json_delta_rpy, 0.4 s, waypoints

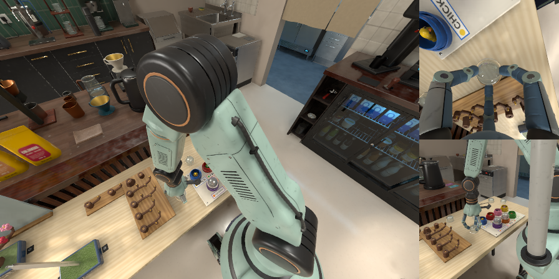R 302 160 67, 1 0 -100, -53 85 0, 40, tips 0 -29 146, 25 14 146, -23 13 146. Base. Camera 35 169 754, 52 -34 -78, -54 -84 0

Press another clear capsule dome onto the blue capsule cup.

{"arm": {"position": {"x": 35.3, "y": -61.5, "z": 35.1}, "rotation": {"roll": -0.3, "pitch": 0.2, "yaw": -2.7}, "grip": 0.18, "thumb": {"thumb_x": 0.0, "thumb_y": 14.3, "thumb_z": -5.2}, "index": {"index_x": -18.9, "index_y": -11.1, "index_z": -8.2}, "middle": {"middle_x": 17.9, "middle_y": -9.8, "middle_z": -8.0}}, "base": {"forward": -0.1, "left": 0.0, "turn_left": 0.0}}
